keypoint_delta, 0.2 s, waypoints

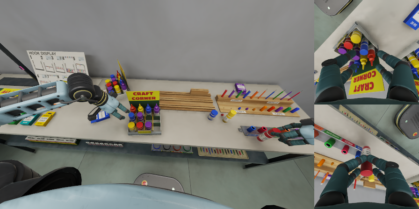R 550 452 185, -16 94 30, -88 1 -48, 0, tips 19 -6 130, 19 8 130, -19 21 131, -19 -22 131. L -177 424 298, 25 93 26, -76 2 65, 45, tips 18 31 131, 19 -31 131, -19 -31 131, -19 30 131. Base. Camera 597, 0 78 62, 100 0 0

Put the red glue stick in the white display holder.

R423487508495501499496500497t500502499i500496498m500494498r500506498 L466445485504500496496500502t500501500i500500500r500500500 B500500500
